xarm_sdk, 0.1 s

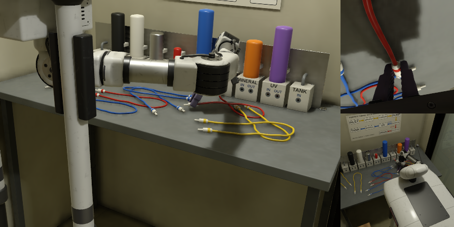R 685 -142 28, -30 35 -89, -77 -64 1, 12. Base. Camera -470 -717 479, 81 46 -36, 51 -86 4
arm.set_servo_cartesian([684.9, -142.1, 28.4, 179.6, 27.2, -50.3])
arm.set_gripper_position(95)
base.move(0.0, 0.0, 0.0)

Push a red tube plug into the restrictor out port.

arm.set_servo_cartesian([690.5, -136.4, 62.4, 179.6, 27.2, -54.8])
arm.set_gripper_position(3)
base.move(-0.1, 0.0, 0.0)
